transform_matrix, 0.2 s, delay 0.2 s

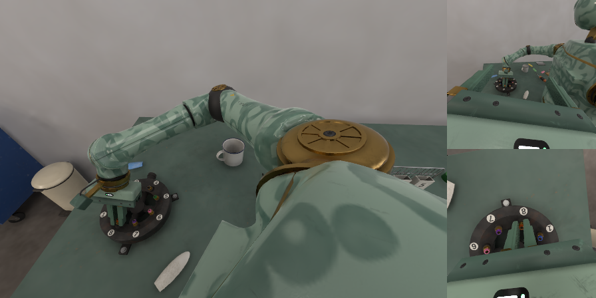R 457 -112 60, -2 38 -93, 89 43 16, 10. L 314 241 408, 10 -99 -7, -99 -10 -12, 110. Base. Head -61 44. Camera 105 -72 529, 35 -63 -69, -87 -48 0
right matrix: -0.462 0.887 -0.016 0.457 0.818 0.433 0.378 -0.112 0.342 0.162 -0.926 0.060; gripper: 0.010
left matrix: -0.109 -0.989 0.104 0.314 -0.080 -0.096 -0.992 0.241 0.991 -0.116 -0.068 0.408; gripper: 0.110
base: 0.000 0.000 0.000
head: -1.065 0.768

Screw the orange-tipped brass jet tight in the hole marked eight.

right matrix: 0.004 1.000 -0.019 0.457 0.925 0.003 0.381 -0.112 0.381 -0.019 -0.924 0.061; gripper: 0.022
